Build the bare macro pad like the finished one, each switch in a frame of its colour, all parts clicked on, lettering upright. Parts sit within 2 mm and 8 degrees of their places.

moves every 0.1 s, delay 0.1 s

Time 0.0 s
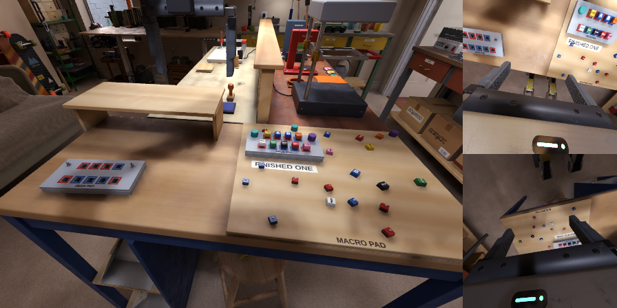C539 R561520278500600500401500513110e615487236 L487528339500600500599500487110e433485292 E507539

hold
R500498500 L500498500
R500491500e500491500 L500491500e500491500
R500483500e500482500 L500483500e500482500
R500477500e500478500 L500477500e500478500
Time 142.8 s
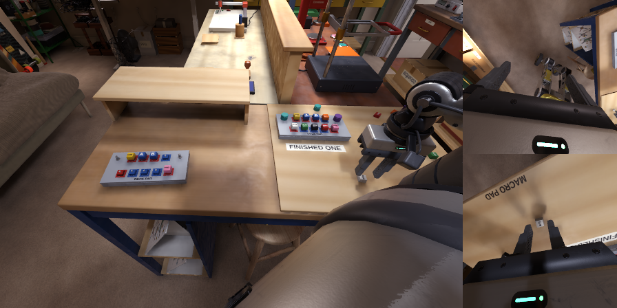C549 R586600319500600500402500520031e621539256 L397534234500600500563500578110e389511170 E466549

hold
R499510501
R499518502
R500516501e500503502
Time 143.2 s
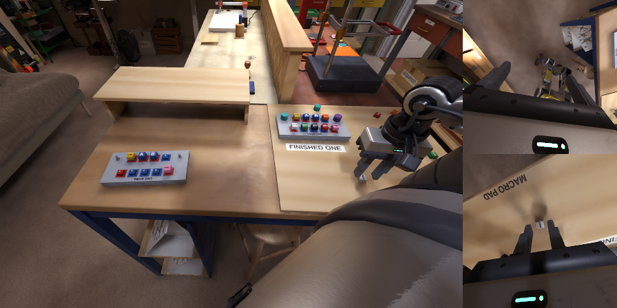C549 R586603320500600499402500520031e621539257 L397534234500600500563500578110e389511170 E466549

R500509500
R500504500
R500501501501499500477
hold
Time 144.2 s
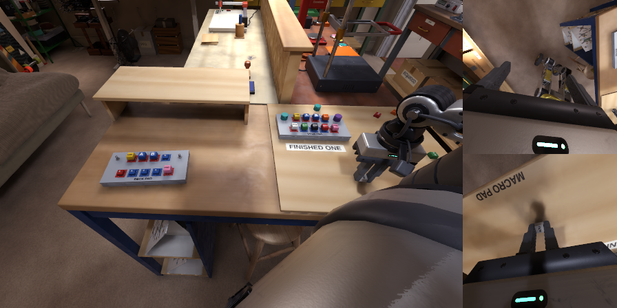C549 R586605320500600500402500519017e621540257 L397534234500600500563500578110e389511170 E466549

R476478510499508500500e500503525
R460481517499511500500e499500544
R449485522500514500500e494494560
R442489524500515500500e489490567
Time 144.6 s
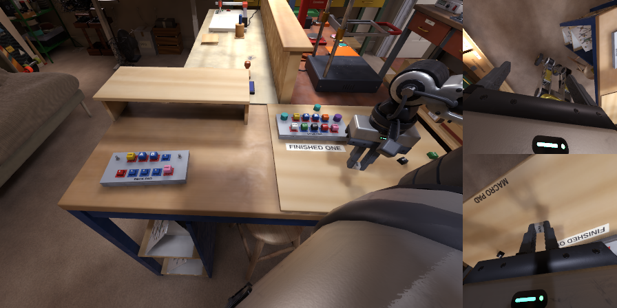C549 R576596324500600500404500529017e621540268 L397534234500600500563500578110e389511170 E466549

R440493522500515501500e480489568
R440496521500515501500
R440498519500516501500
R439499517501516501500
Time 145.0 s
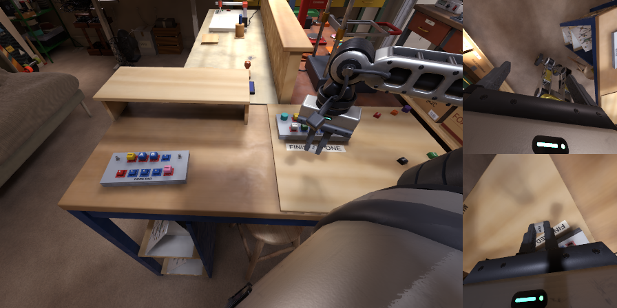C549 R551593334500600500413501550017e612534298 L397534234500600500563500578110e389511170 E466549

R438500515501515501500
R437500511500515501500
R436500508500515500500
R436500505500515500500
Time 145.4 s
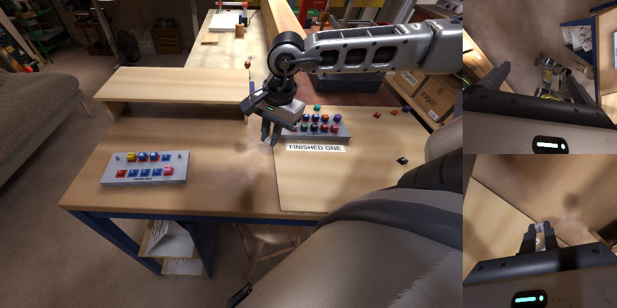C549 R524593340500600500427500568017e592526321 L397534234500600500563500578110e389511170 E466549

R436500501500515501500e440491527
R436500497501516501500e441491520
R437500494501516501500
R437500491500515501500
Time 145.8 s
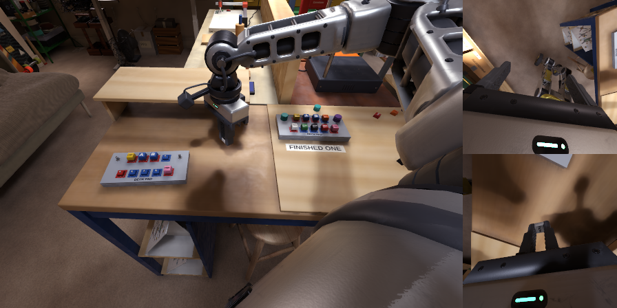C549 R496593341501600500444501583017e566522334 L397534234500600500563500578110e389511170 E466549

R438500487500515501500
R438501484500515501500
R439501483500515500500
R440502481500515500500e441503488
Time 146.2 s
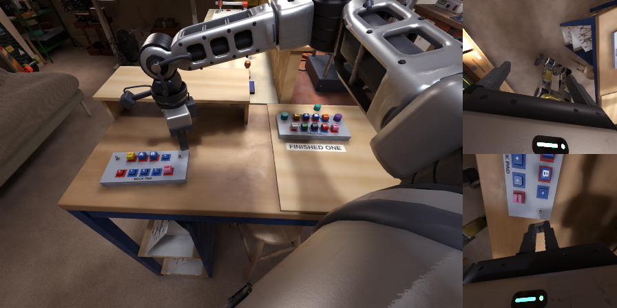C549 R469593336500600500465500594017e539522336 L397533234500600500563500578110e389511170 E466549

R441504480500514501500e442504483
R445506481501513501500
R452508482501512501500
R465509487501510501500
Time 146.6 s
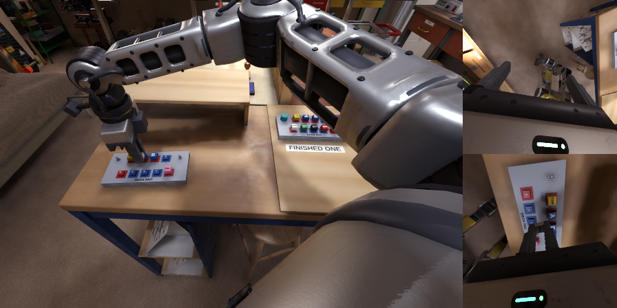C549 R444595328501600500485501599017e514525329 L397534234500600500563500578110e389512170 E466549

R478509492500506501500
R490506497500503500500
R497502499500501500500
R500501500
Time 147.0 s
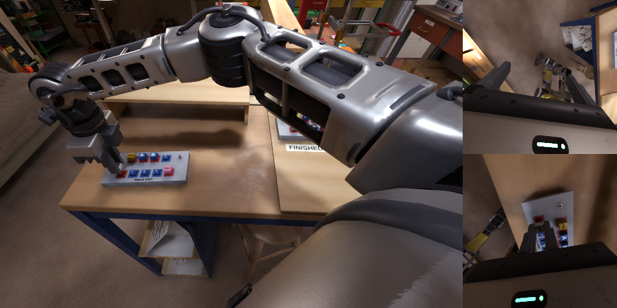C549 R433598324500600500496500600017e503529323 L397534234500600500563500578110e389512170 E466549

hold
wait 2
R501504500500499500500
R501508499
R500509500500499500500
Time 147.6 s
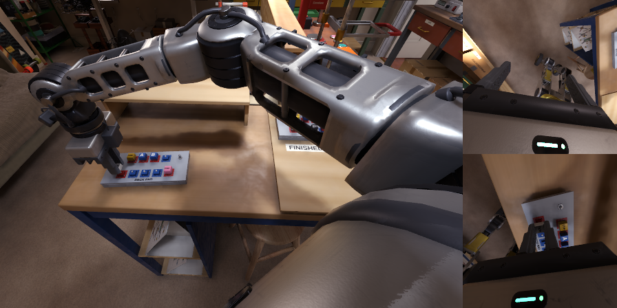C549 R433599324500600500496500600017e503529323 L397534234500600500563500578110e389512170 E466549

R500508500
R500510500
R500512500
R500514500
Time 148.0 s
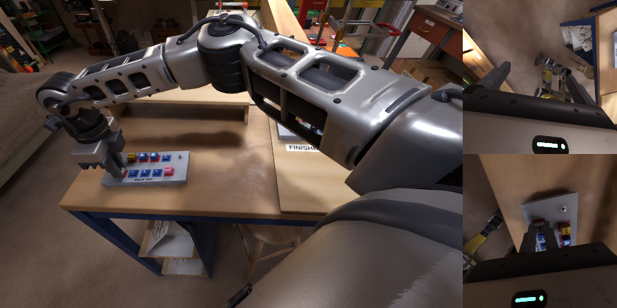C549 R433602324500600500495500600017e503531323 L397534234500600500563500578110e389512170 E466549

R500517500
R501518500
R501516501
R501512501
